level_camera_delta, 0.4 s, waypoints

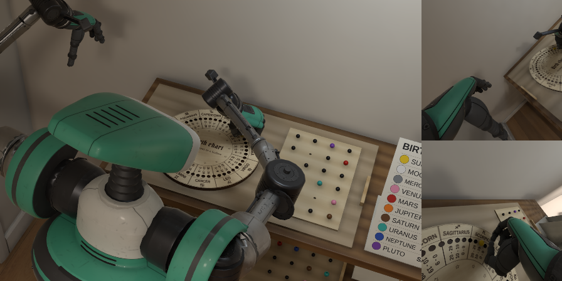R 170 1374 1350, -1 100 0, 95 1 31, 2, tips 17 33 106, 19 57 108, 7 44 66, -10 41 59, -22 41 54. L -262 1128 1394, -1 100 0, -53 0 -85, 96, tips 15 12 123, 21 -106 124, 4 -106 125, -13 -107 122, -28 -104 102. Base. Camera 1414, 4 72 69, 100 -5 0

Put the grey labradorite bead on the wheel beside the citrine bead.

R498503501500500500498t500501499i501496498m500500500r500500500l500499501 L500500500 B500500500
